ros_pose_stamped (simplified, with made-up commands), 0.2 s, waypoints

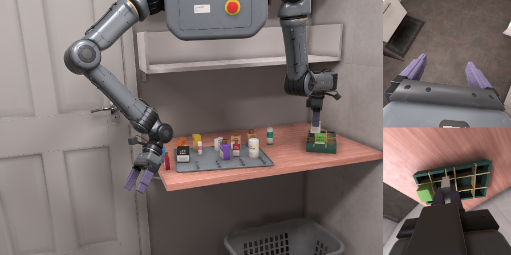R 430 -413 112, 0 0 -100, 98 -19 0, 18. L -204 271 53, -59 33 -74, 70 67 -26, 94. Base. Camera -1236 -111 536, 95 17 -25, 16 -99 -4
right_pose: {position: {x: 0.4297, y: -0.4125, z: 0.1120}, orientation: {x: -0.770, y: -0.638, z: -0.001, w: 0.002}}
right_gripper: {position: 0.0181}
left_pose: {position: {x: -0.2042, y: 0.2706, z: 0.0530}, orientation: {x: -0.406, y: -0.839, z: -0.023, w: 0.361}}
left_gripper: {position: 0.0940}
base: {forward: 0.0000, left: 0.0000, turn_left: 0.000}

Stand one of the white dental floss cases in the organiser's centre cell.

right_pose: {position: {x: 0.4387, y: -0.4350, z: 0.1060}, orientation: {x: -0.773, y: -0.635, z: -0.001, w: 0.002}}
right_gripper: {position: 0.0161}
left_pose: {position: {x: -0.2041, y: 0.2708, z: 0.0530}, orientation: {x: -0.406, y: -0.839, z: -0.023, w: 0.362}}
